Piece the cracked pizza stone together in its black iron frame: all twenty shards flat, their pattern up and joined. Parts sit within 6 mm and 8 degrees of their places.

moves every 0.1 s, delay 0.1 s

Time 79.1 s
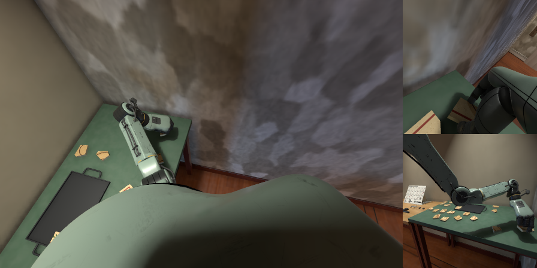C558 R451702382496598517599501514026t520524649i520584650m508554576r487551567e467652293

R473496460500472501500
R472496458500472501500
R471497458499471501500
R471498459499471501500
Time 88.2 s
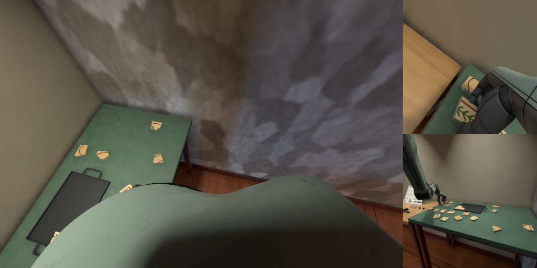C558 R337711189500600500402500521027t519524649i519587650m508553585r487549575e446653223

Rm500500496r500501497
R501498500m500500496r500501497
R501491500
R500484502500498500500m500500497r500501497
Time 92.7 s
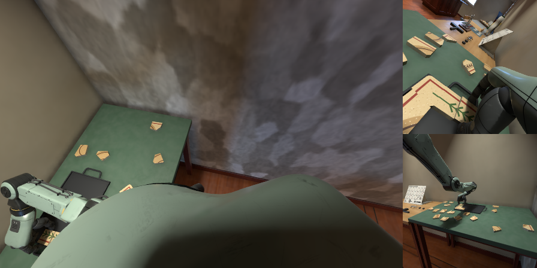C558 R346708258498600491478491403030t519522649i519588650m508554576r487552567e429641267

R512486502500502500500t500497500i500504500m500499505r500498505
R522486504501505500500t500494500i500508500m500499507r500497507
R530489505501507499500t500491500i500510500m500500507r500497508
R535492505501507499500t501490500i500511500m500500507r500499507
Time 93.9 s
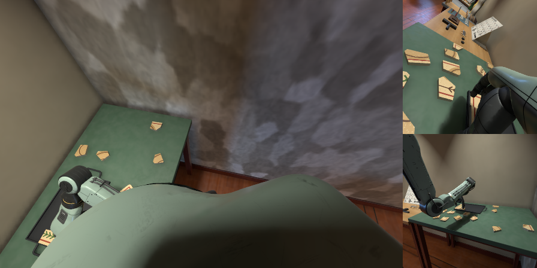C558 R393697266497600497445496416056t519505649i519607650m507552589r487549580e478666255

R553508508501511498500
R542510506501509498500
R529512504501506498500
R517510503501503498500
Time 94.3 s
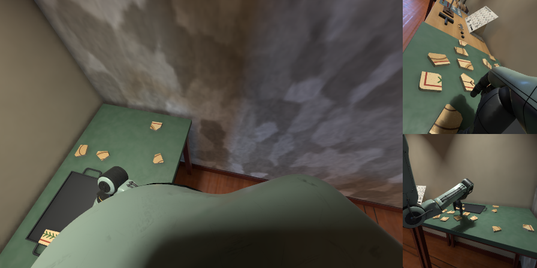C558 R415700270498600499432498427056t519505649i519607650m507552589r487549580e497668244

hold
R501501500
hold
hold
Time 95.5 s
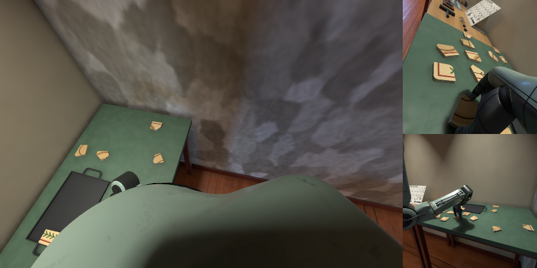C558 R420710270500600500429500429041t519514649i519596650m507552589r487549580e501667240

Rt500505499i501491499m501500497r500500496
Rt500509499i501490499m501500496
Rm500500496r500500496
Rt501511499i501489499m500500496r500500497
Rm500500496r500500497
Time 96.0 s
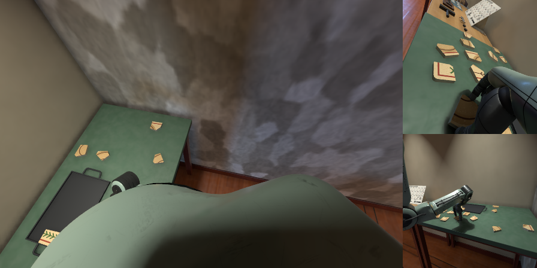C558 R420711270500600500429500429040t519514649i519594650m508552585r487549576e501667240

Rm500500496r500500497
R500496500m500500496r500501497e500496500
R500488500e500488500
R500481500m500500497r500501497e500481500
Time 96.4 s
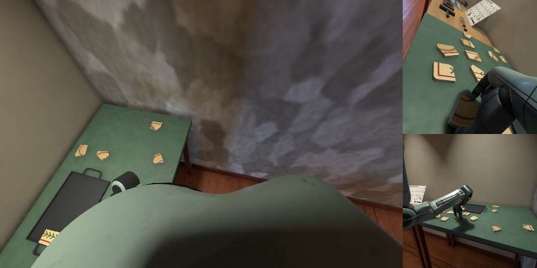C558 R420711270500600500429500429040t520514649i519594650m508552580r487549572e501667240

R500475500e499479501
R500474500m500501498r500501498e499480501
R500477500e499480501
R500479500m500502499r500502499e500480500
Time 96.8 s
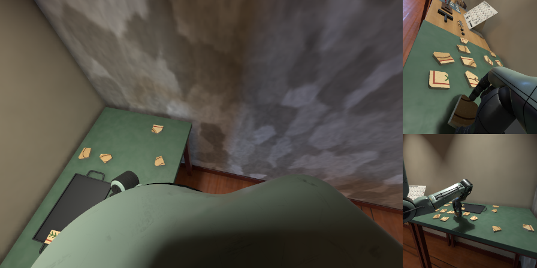C558 R420709270500600500429500429040t520514649i519594650m508553577r487550569e501667240

R500480500e500480500
R500481500e500480500
R500482500e500480500
R500486500e501480500
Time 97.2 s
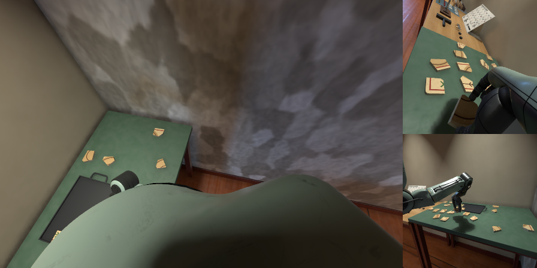C558 R420709270500600500429500429041t520514649i519594650m508554576r487552568e501667240

R500493500e501487499
hold
hold
hold
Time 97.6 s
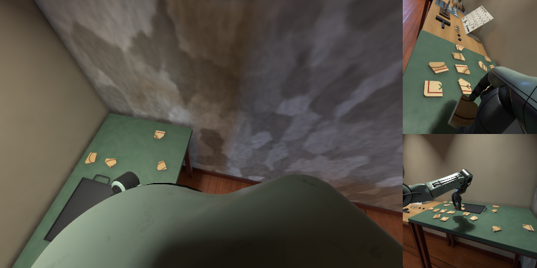C558 R420711270500600500429500429041t520514649i519594650m508554576r487552568e501667240

hold
R494496500500507500500
R487493500501515499500
R482494500501523499500
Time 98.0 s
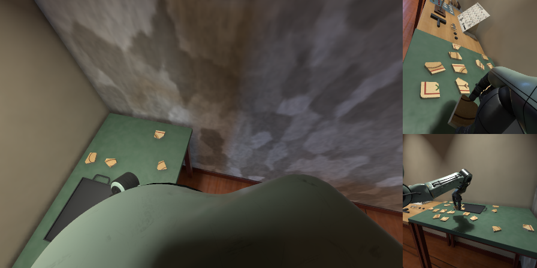C558 R418710270500600500424500435041t520514649i519594650m508554576r487552568e502667239

R478497501501528499500
R476499501501529499500
R475501501501530500500
R476502501501529500500
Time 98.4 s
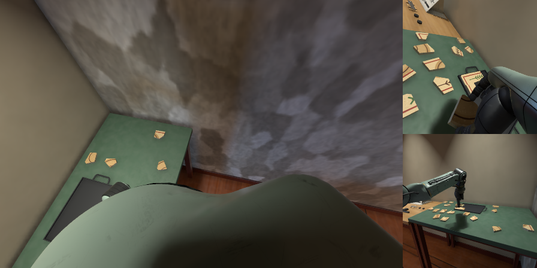C558 R408709271504600500404504472041t520514649i519594650m508555576r487552568e505667239

R478502500500527500500
R479503501500527500500
R479504501501527499500
R478503501501527499500
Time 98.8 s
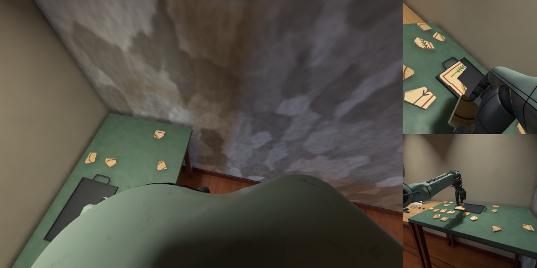C558 R399711271506600499401506514041t520514649i519594650m508555576r487552568e505667241

R477503501500526500500
R477505501500527500500
R478506501500528499500
R477506501499529499500
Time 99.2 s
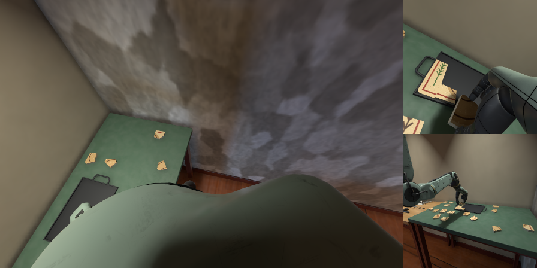C558 R388713271506600496416507554041t520514649i519594650m508555576r487552568e498668245

R475506501499530499500
R474507501499531499500
R473509501499533499500
R473510501499535499500
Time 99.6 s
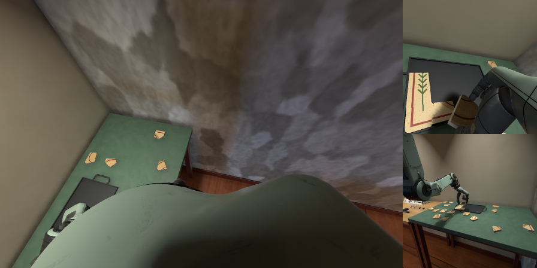C558 R377716271505599491450510586041t520514649i519594650m508555576r487552568e481667247

R473510501498534499500
R474511501498533500500
R476512502499530500500
R480511501499526500500
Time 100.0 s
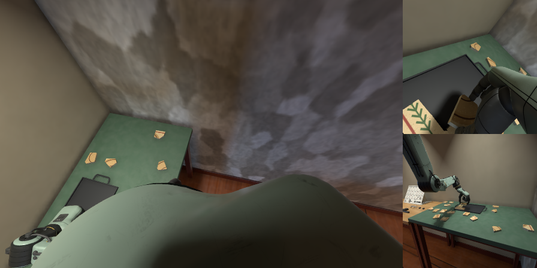C558 R365722272500599487500513599041t520514649i519594650m508555576r487552568e459661247

R485510501499520500500
R491509501499512501500
R496505500500505501500
hold
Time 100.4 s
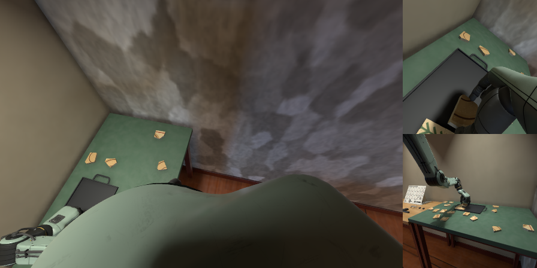C558 R360727272496599487526514596041t520514649i519594650m508555576r487552568e444654247

hold
hold
hold
R500506500
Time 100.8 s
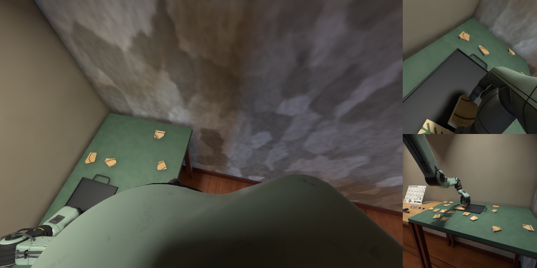C558 R359726272496599487526514596041t520514649i519594650m508555576r487552568e443654247

R500512501500499500500
R500512501
R500509500
R501505499
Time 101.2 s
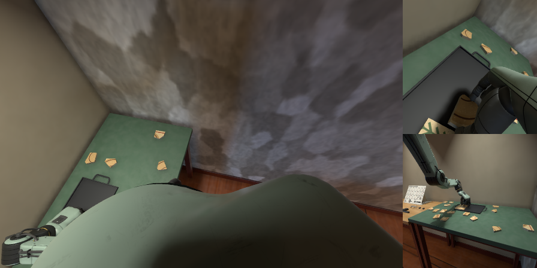C558 R359731272496599487525514596041t520514649i519594650m508555576r487552568e442653247

R502502499
R503501498
R503500498
R503499498
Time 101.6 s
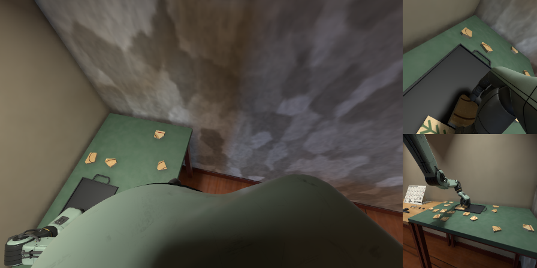C558 R360732271496599487525514596041t520514649i519594650m508555576r487552568e443654247

R502499498
hold
hold
R501500500
hold
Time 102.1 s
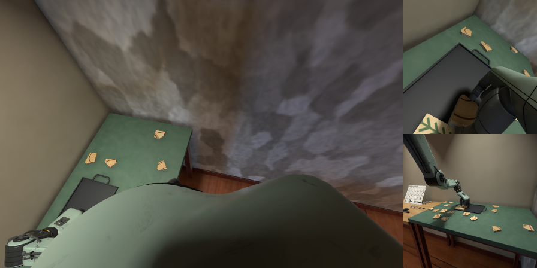C558 R361732271496599487525514596041t520514649i519594650m508555576r487552568e444654246

Rt500508500i501492500
R500499500t500503500i500497500
R500498500t500499500i500501500
R500497500
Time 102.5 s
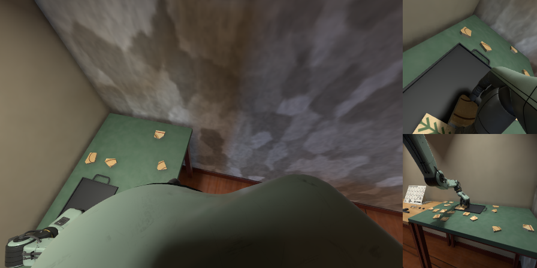C558 R361732271496599487525514596042t520513649i519595650m508555576r487552568e444654246

R500496500t500499500
R500492500t500499500i500502500m500500501r500499501
R501488498t500496500i500506500m500499506r500498505
R504486489500499500500t500497500i500506500m500498509r500499506
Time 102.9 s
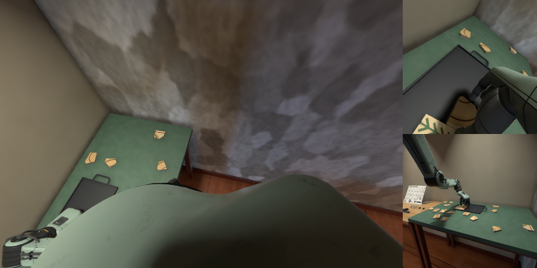C558 R361729271496599487525514596044t520512649i519596650m508554577r487551568e444655246

R509486477501498501500m500498509r500499506
R515488464503496502500i500502500m500500506r500499506
R518490453503495502500m500500504r500498505
R521492445503494503500t499500500m500500503r500499504
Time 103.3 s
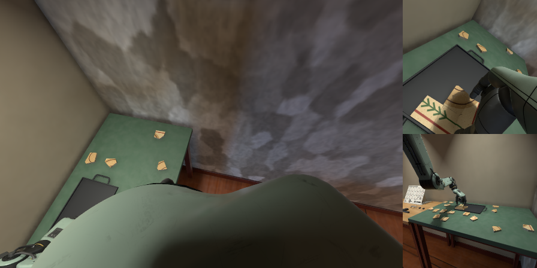C558 R366723258494599490520511597048t520510649i519602650m508553587r487549577e451658242

R523495441504494503500
R524498440504494503500
R523500439503493503500
R523502439503493503500
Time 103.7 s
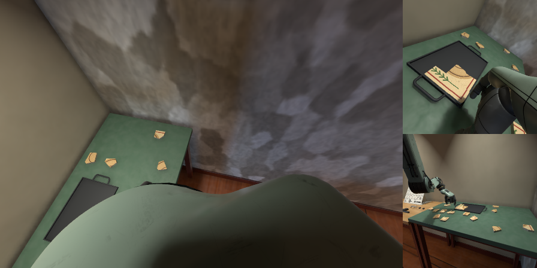C558 R375721233489599495511506599048t519509649i519602650m508552589r487549579e462662235

R523504440503494503500
R522507445502495503500
R519509452502495503500
R514511464501496502500
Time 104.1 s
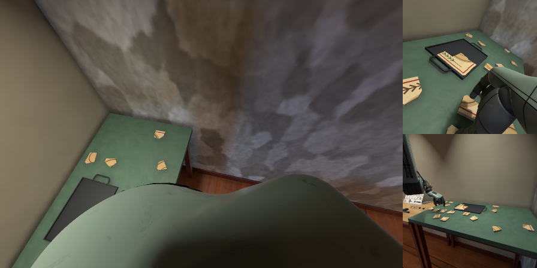C558 R385723208484599500502501600048t519509649i519602650m508552589r487549579e468663228

R509511476500497501500
R504507488
R501503496
hold
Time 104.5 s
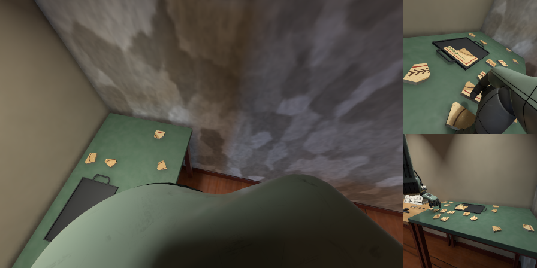C558 R389727199482598500498499600048t519509649i519602650m508552589r487549579e469662224

hold
hold
R500510500t500504500i500496500
R500520500t500508500i500492500
R500518500t500510500i500490500
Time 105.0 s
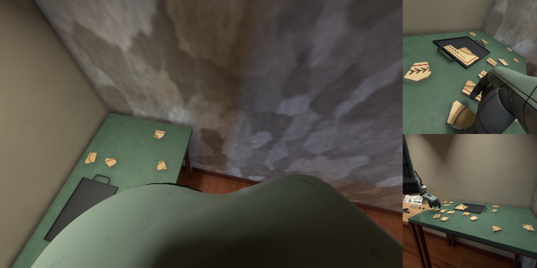C558 R388729199482598500498500600047t519510649i519601650m508552589r487549579e468662223

R500511500t500511500i500489500
R500505500t500511500i500489500
Rt501510500i501490500
Rt500504500i500499500
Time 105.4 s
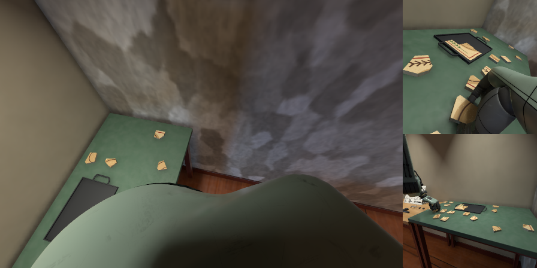C558 R389735199483598500498500600028t519523649i519588650m508552589r487549579e468661223

Rt501501499i501497499m500500499
Rt501505499i501493499m500500497r500500497
Rt501507498i501489498m500500496
Ri501491499m500500496r500500496
Rt500511498i501490498m500500496r500500497
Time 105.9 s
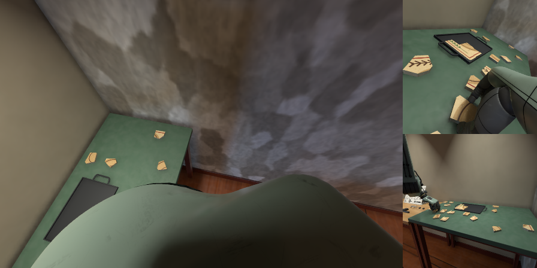C558 R389735199483598500498500600027t520523649i520586650m508552587r487549577e468661223

Rm500500496r500500497
Rm500500496r500500497
Rm500500496r500501497
hold
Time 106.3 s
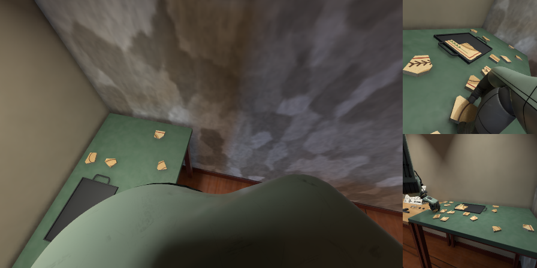C558 R388734199482598500498500600026t519524648i520586650m508552581r487549573e468662223

R500498500t501510499m500500497r500501497
R500491500
R500485502m500501498r500501497
R495484510499496500500
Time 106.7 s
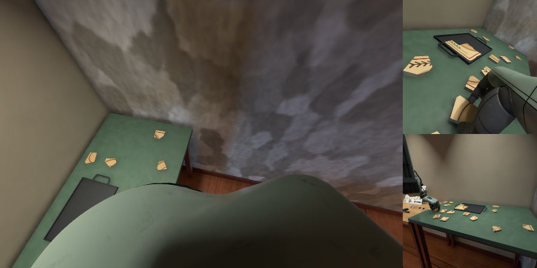C558 R388733199482598500498500600026t519524648i520586650m508552578r487550570e468662223

R489485521499491500500
R483486533498486500500
R478489542497482500500
R474491548497479500500
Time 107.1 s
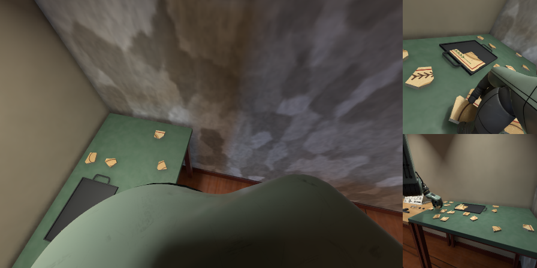C558 R384726207483598495485502599027t519524649i520586650m508553577r487551568e472664230

R473492550498478500500
R473494549498478500500
R474496546498479500500
R474497545498480500500
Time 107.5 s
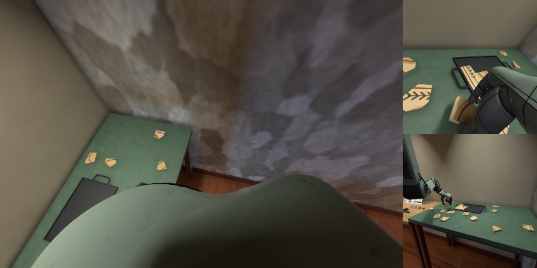C558 R372723228489598485454508588027t519524649i520586650m508553577r487551568e478666240

R474498545498480500500
R474499545498480499500
R475501545498480499500
R474501544498481499500
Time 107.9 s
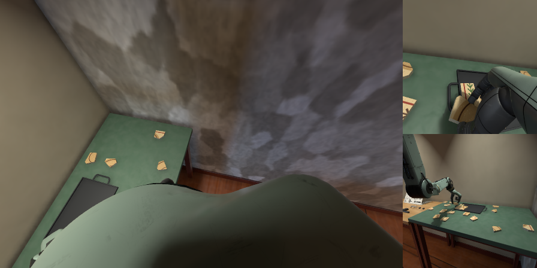C558 R361722248497598479429513569027t519524649i520586650m508553577r487551568e473666245

R475503543499481499500
R475505542499481499500
R480508534499485499500
R487508523500490500500
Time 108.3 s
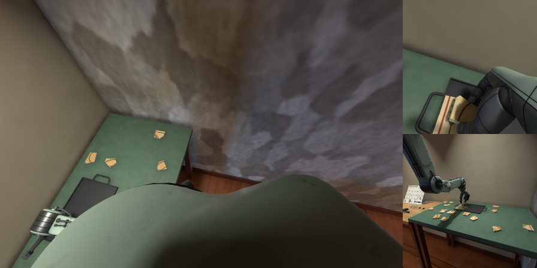C558 R350724267507597477412517544027t519524649i520586650m508553577r487551568e459661253

R493506512500495500500
hold
hold
hold
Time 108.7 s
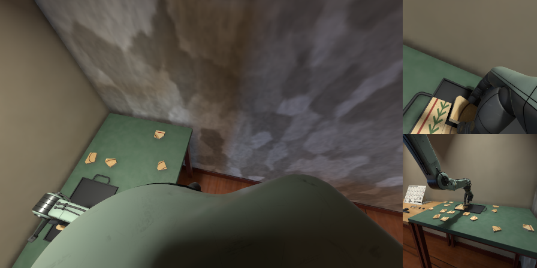C558 R346726273510597477408518535027t519524649i520586650m508553577r487551568e453658257

hold
R500507500
R500512500
R500512500
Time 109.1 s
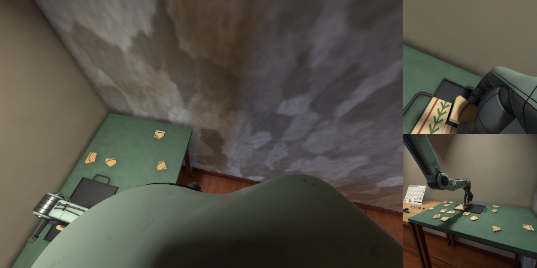C558 R346728273510597477408517535027t519524649i520586650m508553577r487551568e453658257

R500509500
R501505499
R502502498
hold
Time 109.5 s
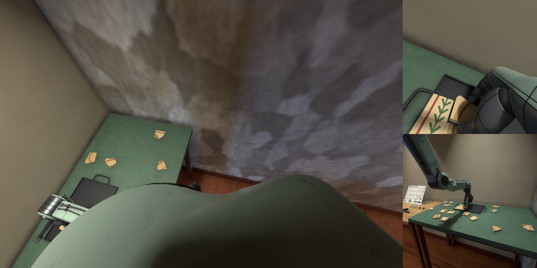C558 R347732273510597477408518535027t519524649i520586650m508553577r487551568e453658257

R502500498
hold
hold
hold
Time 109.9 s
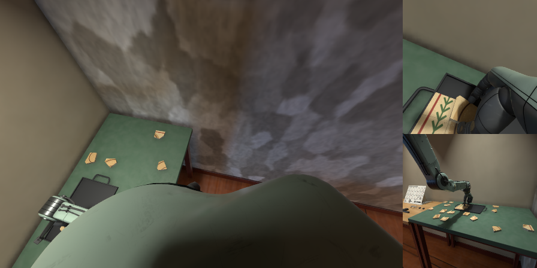C558 R347732272510597477408517535027t519524649i520586650m508553577r487551568e453658257

R500499500t501505499i501495499
Rt500501500i500500501
R500497500t500499500i500501500
R500495500t500499500
R500491500t500499500i500500499
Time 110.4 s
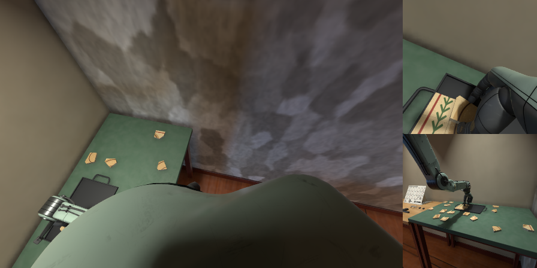C558 R347732272510597477408517535028t519523649i519588650m508553577r487551568e453658257

R502488499500499500500t500498500i500503500m500499503r500499502
R508487494501493500500t500495500i500507500m500499507r500499506
R514488488501487501500t500492500i500510500m500499509r500497508
R523490482502480501500t500492500i500509500m500500507r500499507
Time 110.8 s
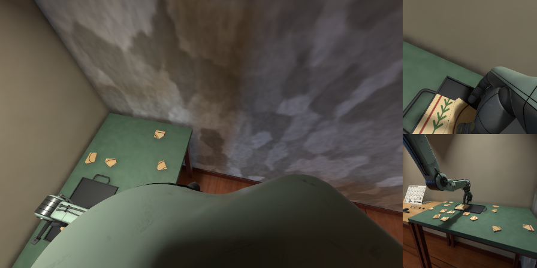C558 R349727271510597479406517531031t519521649i519590650m508552580r487550570e456659256

R529491478502474501500i500506500m500500506r500499506
R534493474502469502500
R537495472502467502500
R538496471501467502500
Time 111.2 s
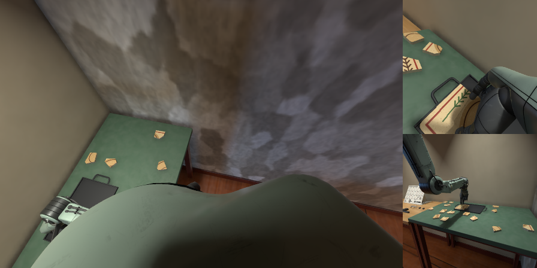C558 R361723262514598487401513495043t519513649i519599650m508552589r487548579e466663254

R538497470501467502500
R538499471500466502500
R538499471500466503500
R538500472499467503500
